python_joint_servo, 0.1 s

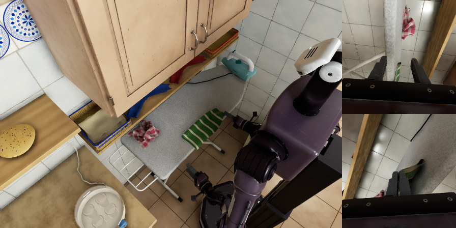R joints -32 19 -25 88 37 29 80, 390 -223 950, 100 -1 -5, -5 -54 -84, 2. L joints -15 30 -63 71 63 22 -45, 346 182 897, 98 -19 -10, 10 -2 99, 50. Torso joints 945. Base. Camera 51 623 2140, 40 -42 -81, -74 -67 -2
right.servo_j([-0.552, 0.324, -0.445, 1.532, 0.641, 0.499, 1.403])
right.gripper.move(0.002)
left.servo_j([-0.257, 0.526, -1.098, 1.242, 1.102, 0.388, -0.794])
left.gripper.move(0.050)
torso.move(0.945)
base.move(0.000, 0.000, 0.000)

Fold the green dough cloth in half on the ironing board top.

right.servo_j([-0.539, 0.339, -0.489, 1.560, 0.683, 0.479, 1.269])
right.gripper.move(0.000)
left.servo_j([-0.256, 0.525, -1.098, 1.240, 1.102, 0.389, -0.793])
